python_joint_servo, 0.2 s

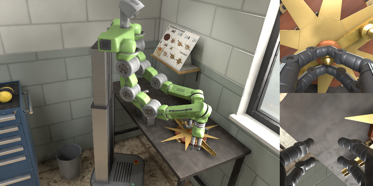R joints 21 7 43 63 118 150 18, 522 -368 939, 0 0 -100, 18 98 0, 38, tips 18 -27 146, 18 27 146, -18 27 147, -18 -26 146. L joints -35 29 29 39 140 117 -99, 539 -121 888, 2 0 -100, -9 -100 0, 0, tips 19 4 141, 18 -2 141, -18 -4 143, -18 5 143. Torso joints 765. Base. Camera 240 -1457 1864, -5 88 -48, 100 8 5
right.servo_j([0.369, 0.130, 0.753, 1.097, 2.068, 2.612, 0.309])
right.gripper.move(0.038)
right.move_thumb(0.018, -0.027, 0.146)
right.move_index(0.018, 0.027, 0.146)
right.move_middle(-0.018, 0.027, 0.147)
right.move_ring(-0.018, -0.026, 0.146)
left.servo_j([-0.615, 0.500, 0.507, 0.675, 2.446, 2.044, -1.733])
left.gripper.move(0.000)
left.move_thumb(0.019, 0.004, 0.141)
left.move_index(0.018, -0.002, 0.141)
left.move_middle(-0.018, -0.004, 0.143)
left.move_ring(-0.018, 0.005, 0.143)
torso.move(0.765)
base.move(0.000, 0.000, 0.000)

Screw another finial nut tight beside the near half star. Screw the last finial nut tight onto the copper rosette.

right.servo_j([0.370, 0.123, 0.760, 1.101, 2.065, 2.617, 0.305])
right.move_thumb(0.019, -0.027, 0.146)
right.move_middle(-0.018, 0.027, 0.146)
left.servo_j([-0.621, 0.477, 0.520, 0.687, 2.442, 2.061, -1.733])
left.move_thumb(0.018, -0.018, 0.127)
left.move_index(0.018, 0.030, 0.116)
left.move_middle(-0.018, 0.035, 0.112)
left.move_ring(-0.018, -0.033, 0.113)
